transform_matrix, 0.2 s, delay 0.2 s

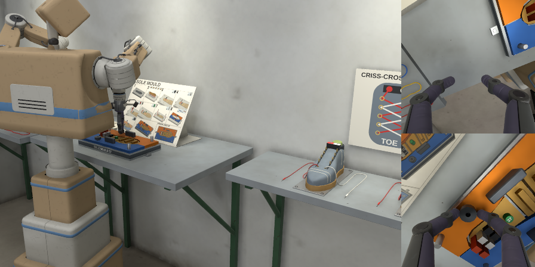R 398 -27 61, 0 0 -100, -91 -41 0, 29, tips 0 -22 146, 0 23 146. L 349 240 161, 0 0 -100, -63 -78 0, 45, tips 0 31 146, 0 -31 146. Base. Camera -1235 -1091 593, 89 36 -28, 37 -93 0
right matrix: 0.411 -0.912 -0.003 0.398 -0.912 -0.411 0.000 -0.027 -0.002 0.003 -1.000 0.061; gripper: 0.029; thumb: 0.000 -0.022 0.146; index: 0.000 0.023 0.146
left matrix: 0.778 -0.628 0.001 0.349 -0.628 -0.778 -0.002 0.240 0.002 0.001 -1.000 0.161; gripper: 0.045; thumb: 0.000 0.031 0.146; index: 0.000 -0.031 0.146
base: 0.000 0.000 0.000

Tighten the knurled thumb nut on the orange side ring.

right matrix: 0.394 -0.919 -0.004 0.398 -0.919 -0.394 0.000 -0.027 -0.002 0.003 -1.000 0.061; gripper: 0.007; thumb: 0.000 -0.001 0.138; index: 0.000 -0.006 0.134
left matrix: 0.778 -0.628 0.001 0.349 -0.628 -0.778 0.000 0.240 0.001 0.000 -1.000 0.161
